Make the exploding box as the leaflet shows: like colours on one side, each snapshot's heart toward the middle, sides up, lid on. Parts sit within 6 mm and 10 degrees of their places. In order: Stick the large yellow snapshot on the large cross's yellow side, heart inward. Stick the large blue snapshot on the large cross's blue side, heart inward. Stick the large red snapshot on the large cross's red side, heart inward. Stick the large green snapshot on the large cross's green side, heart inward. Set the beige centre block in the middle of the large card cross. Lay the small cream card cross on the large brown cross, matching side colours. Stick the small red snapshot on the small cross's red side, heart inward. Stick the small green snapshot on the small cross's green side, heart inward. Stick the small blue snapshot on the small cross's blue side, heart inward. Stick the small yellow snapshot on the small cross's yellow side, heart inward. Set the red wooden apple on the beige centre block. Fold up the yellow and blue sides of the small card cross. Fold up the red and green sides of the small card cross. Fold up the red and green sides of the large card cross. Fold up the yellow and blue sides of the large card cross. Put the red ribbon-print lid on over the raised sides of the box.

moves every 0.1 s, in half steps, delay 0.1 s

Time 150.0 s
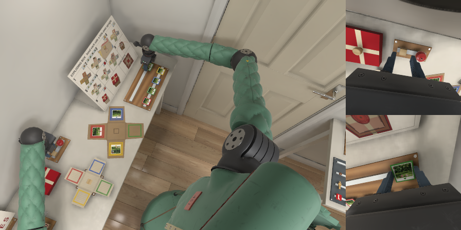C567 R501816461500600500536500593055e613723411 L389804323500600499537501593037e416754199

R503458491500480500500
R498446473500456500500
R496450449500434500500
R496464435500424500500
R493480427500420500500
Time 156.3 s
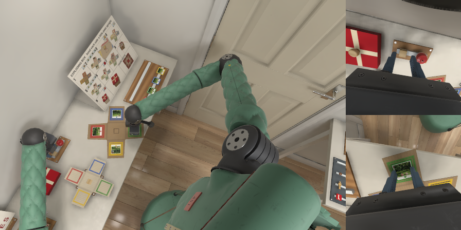C567 R488817358500600500499500400036e599732410 L389809323500600500536500593037e417756200

R507460515500578500500 L501522496
R509470522500580500500 L501510496
R509478528500582500500
R512484531500584500520 L501500499500500500478
R512488537501584499500
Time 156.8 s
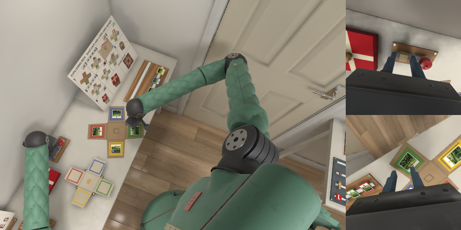C567 R490807364500600500429500430036e606729410 L390815323500600500536500593037e419758199

R515492539501584499500
R515494542500582500500
R516494546500582500500
R518494551500584500500
R517494549501584501500
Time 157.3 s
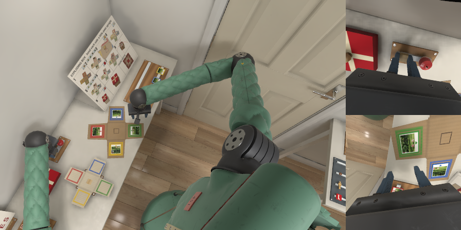C567 R494806376500600500400500501056e614726410 L390815323500600500536500593021e419758199

R515494548501582501500
R515494548500582500500
R515496545500582500500
R516496544501584499500
R516494544501584499500
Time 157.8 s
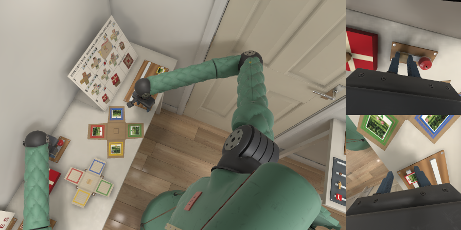C567 R498806388500600500424500565056e620723409 L390815323500600500536500593021e419758199

R515494542500582500500
R514494544501582501500
R516494544501582501500
R516494544500580500500
R515494542500574500500
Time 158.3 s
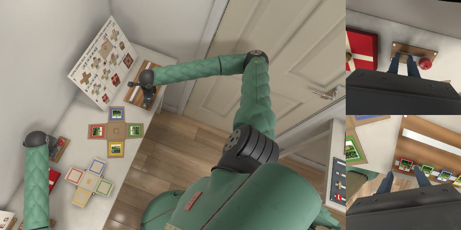C567 R502805401500600500493500600056e625720409 L390815323500600500536500593021e419758199

R512496531500556500500
R507496518501538499500
R503496508501520499500
hold
hold
